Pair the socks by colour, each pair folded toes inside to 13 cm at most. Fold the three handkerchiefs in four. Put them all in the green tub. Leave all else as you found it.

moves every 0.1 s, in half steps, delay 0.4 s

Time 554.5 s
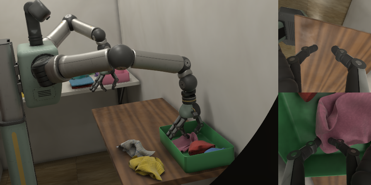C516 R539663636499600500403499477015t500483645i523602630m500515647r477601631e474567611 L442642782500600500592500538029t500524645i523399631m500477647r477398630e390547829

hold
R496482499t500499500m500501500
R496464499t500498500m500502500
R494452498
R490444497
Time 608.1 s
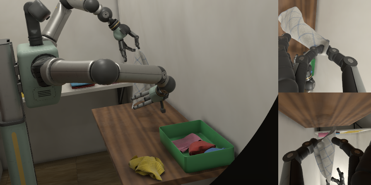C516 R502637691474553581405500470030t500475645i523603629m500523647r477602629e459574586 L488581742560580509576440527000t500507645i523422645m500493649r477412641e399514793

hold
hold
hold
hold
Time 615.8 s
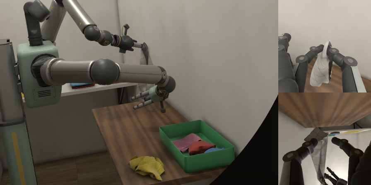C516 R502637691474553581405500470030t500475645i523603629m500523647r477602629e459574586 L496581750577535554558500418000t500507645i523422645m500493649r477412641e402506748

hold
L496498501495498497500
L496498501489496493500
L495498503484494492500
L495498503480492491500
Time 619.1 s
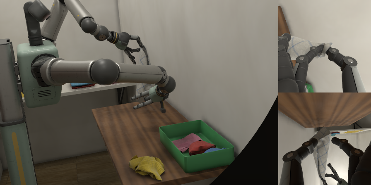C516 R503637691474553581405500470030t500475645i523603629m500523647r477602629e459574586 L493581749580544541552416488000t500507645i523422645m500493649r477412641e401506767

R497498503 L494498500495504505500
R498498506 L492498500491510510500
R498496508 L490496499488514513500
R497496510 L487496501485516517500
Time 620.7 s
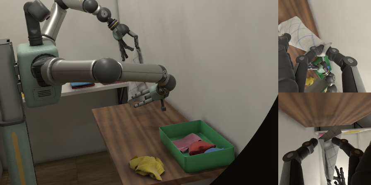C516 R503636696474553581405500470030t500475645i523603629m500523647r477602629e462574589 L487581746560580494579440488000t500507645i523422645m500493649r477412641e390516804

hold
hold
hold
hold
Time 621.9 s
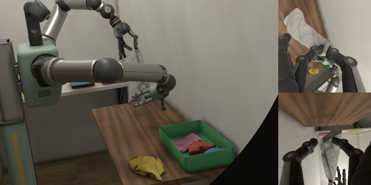C516 R503636697474553581405500470030t500475645i523603629m500523647r477602629e462574589 L485581746552584485583446486000t500507645i523422645m500493649r477412641e390517806

hold
hold
hold
hold
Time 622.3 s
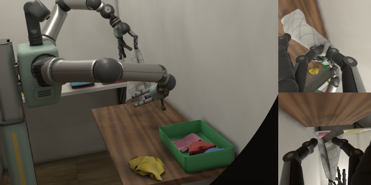C516 R503636697474553581405500470030t500475645i523603629m500523647r477602629e462574589 L485581746552584485583446486000t500507645i523422645m500493649r477412641e390517806

hold
hold
hold
hold
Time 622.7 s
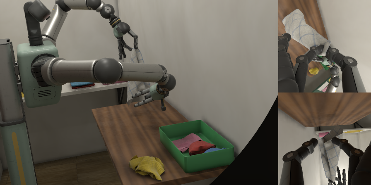C516 R503636697474553581405500470030t500475645i523603629m500523647r477602629e462574589 L485581746552584485583446486000t500507645i523422645m500493649r477412641e390517806

hold
hold
hold
hold
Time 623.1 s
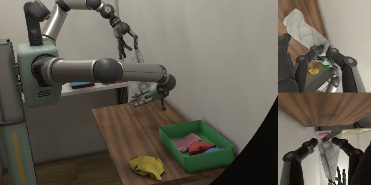C516 R503636697474553581405500470030t500475645i523603629m500523647r477602629e462574589 L485581746552584485583446486000t500507645i523422645m500493649r477412641e390517806

hold
hold
hold
hold
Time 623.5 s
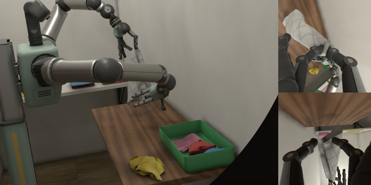C516 R503636697474553581405500470030t500475645i523603629m500523647r477602629e462574589 L485581746552584485583446486000t500507645i523422645m500493649r477412641e390517806

hold
hold
hold
hold
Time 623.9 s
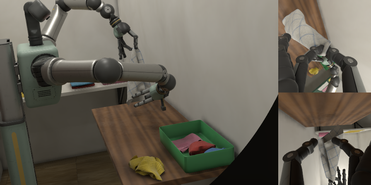C516 R503636697474553581405500470030t500475645i523603629m500523647r477602629e462574589 L485581746552584485583446486000t500507645i523422645m500493649r477412641e390517806

hold
hold
hold
hold
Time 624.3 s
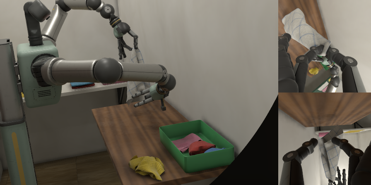C516 R503636697474553581405500470030t500475645i523603629m500523647r477602629e462574589 L485581746552584485583446486000t500507645i523422645m500493649r477412641e390517806

hold
hold
hold
hold
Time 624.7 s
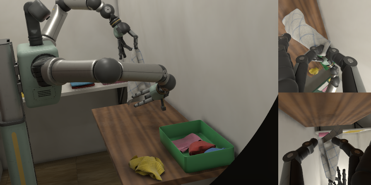C516 R503636697474553581405500470030t500475645i523603629m500523647r477602629e462574589 L485581746552584485583446486000t500507645i523422645m500493649r477412641e390517806

hold
hold
hold
R502498515500498500500
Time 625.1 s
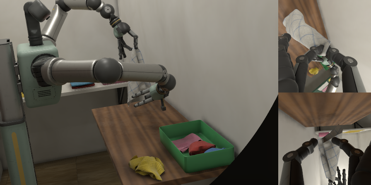C516 R503636697474553581405500470030t500475645i523603629m500523647r477602629e462574589 L485581746552584485583446486000t500507645i523422645m500493649r477412641e390517806

R507496531500496500500m500499500
R507496545500492500500t500504499i500499501m500494498r500499501
R505498551500490500500t500502500i500499500m500498500r500501500e533492554
R506498555500490500500t500503499m500497499r500500501
R505496559501490498500t500505498i500498502m500493498r500496503
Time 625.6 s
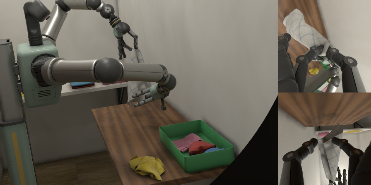C516 R504636700473553580405500468030t500475645i523603629m500523647r477602629e464574592 L485581746552584485583446486000t500507645i523422645m500493649r477412641e390517806

R501498560501490498500t500501500i500503497m500499500r500499500
R497496559500488500500t500502500i500503498m500497500r500499500
R491496558500490500500t500498501i500504497m500503501r500503498
R486498554498492499500t500500501m500499500r500502499
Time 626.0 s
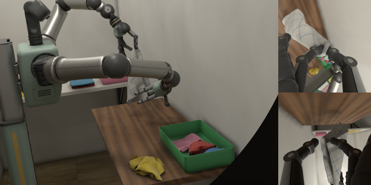C516 R506636711467553578408499461022t500479644i523599633m500518645r477601631e471573603 L485581746552584485583446486000t500507645i523422645m500493649r477412641e390517806

R483498549500494500500m500503501
R482496545501496498500m500502501
R482498539501496498500i500502498
R483498533
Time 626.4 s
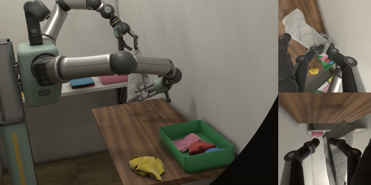C516 R505636724461553575411499454021t500479644i523601630m500517646r477603629e476573615 L485581746552584485583446486000t500507645i523422645m500493649r477412641e390517806

R485498527500498500500
R487498519
R489498512
hold
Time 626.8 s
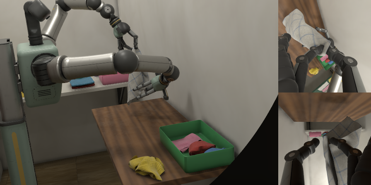C516 R502636732459553574413500451022t500479645i523601631m500519647r477602630e478574621 L485581746552584485583446486000t500507645i523422645m500493649r477412641e390517806

R498498499
hold
hold
hold
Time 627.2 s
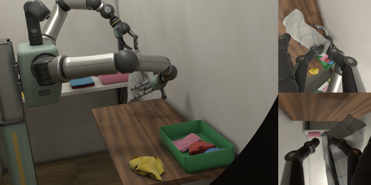C516 R500636735458553574413500451022t500479645i523601631m500519647r477602630e478574623 L485581746552584485583446486000t500507645i523422645m500493649r477412641e390517806

hold
R499498498
hold
hold
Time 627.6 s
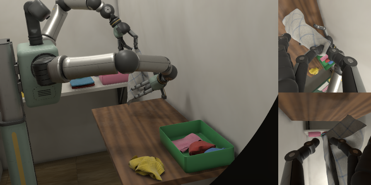C516 R500636735458553574413500451022t500479645i523601631m500519647r477602630e478574623 L485581746552584485583446486000t500507645i523422645m500493649r477412641e390517806

hold
R493496502t500501500i500502498m500499500
R490494506t500504499i500500499m500494498r500499501
Rt500501500i500502498m500499500r500500499
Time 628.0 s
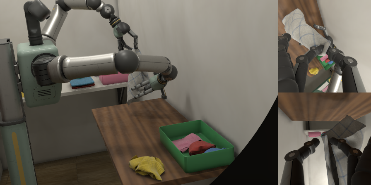C516 R500636735458553574413500451022t500479645i523601631m500519647r477602630e478574622 L485581746552584485583446486000t500507645i523422645m500493649r477412641e390517806

Rt500504500m500497500
Rt500504500m500497501
Rt500505500
Rt500505500m500496500
Rt500504500m500495500
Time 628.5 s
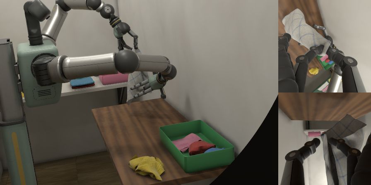C516 R499635735458553574413500451017t500481645i523599632m500516646r477601631e478574622 L485581746552584485583446486000t500507645i523422645m500493649r477412641e390517806

Rt500504500m500495500
Rt500505500m500495500
Rm500495500
Rt500505500m500495500
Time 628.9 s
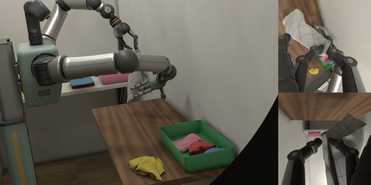C516 R499635735458553574413500451008t500486645i523600632m500512647r477598633e478574622 L485581746552584485583446486000t500507645i523422645m500493649r477412641e390517806

Rt500505500m500494500
Rt500506499m500493499
Rt500503499m500496498
Rt500507497i500502498m500490495r500504497
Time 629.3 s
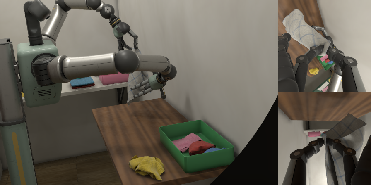C516 R499635735458553574413500451000t500490645i523600632m500508647r477598633e478574622 L485581746552584485583446486000t500507645i523422645m500493649r477412641e390517806

Rt500510496i500499501m500485493r500501500
Rt500511495i500495504m500483492r500496503
Ri500493505r500492506
Ri500493505r500493505
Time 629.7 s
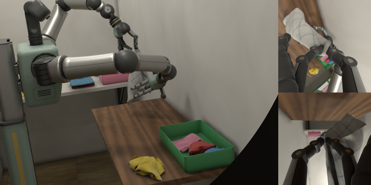C516 R499635735458553574413500451000t500491646i523600632m500508648r477598633e478574622 L485581746552584485583446486000t500507645i523422645m500493649r477412641e390517806

Ri500493505r500497502
R498496493499502498500i500493504r500499500 L498500501502504499500
R497494487500504494500i500494504 L498500501503510497500
R498490483500506492500i500495503 L498498499505514495500
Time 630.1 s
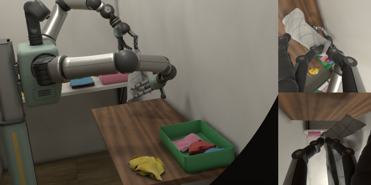C516 R499635735458553574413500451000t500491646i523594636m500508648r477591638e478574622 L485581746552584485583446486000t500507645i523422645m500493649r477412641e390517806

R497488481498506491500i500495503 L498498499508516494500
R498488477496506491500i500497501 L498498499508516494500
R498488475497506489500 L496500501508518494500
R498486475497508489500i500498501e487480472 L498500501508520492500
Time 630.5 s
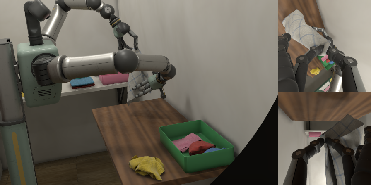C516 R499635734461554574412502453000t500491646i523586641m500508648r477585643e477573619 L485581746553583484581445481000t500507645i523422645m500493649r477412641e389517807

R498484475497510487500i500496502r500505497e485480471 L498500501508522492500
R499484473497510487500e484484467 L497498503510524492500
R499482471497508487500i500498501e484486467 L499498502510524492500
R501482471497510487500i500499500e482486466 L499500502511524490500
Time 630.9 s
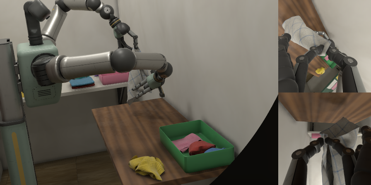C516 R499633729469559575410508457000t500491646i523582643m500508648r477584643e474569612 L485581746555582482575443467000t500507645i523422645m500493649r477412641e388519809

R503480472496510484500i500499500 L499502502511526490500
R502480469491510485500 L497502503511528488500
R503476472489510485500 L499502504510528484500e490510516
R503476472487508486500 L499504504510530484500
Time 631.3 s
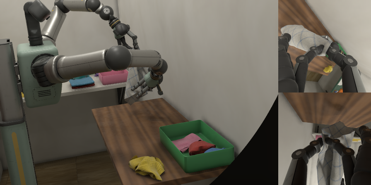C516 R500629723481563575408516463000t500491646i523579645m500508648r477588641e470565604 L486581747556580478564441451000t500507645i523422645m500493649r477412641e386520811

R503474472485508486500 L499504504510530484500
R506472470486510484500 L499508504510530484500
R505472472486510484500 L501508504511530482500
R505474474485510486500 L501508504511532482500
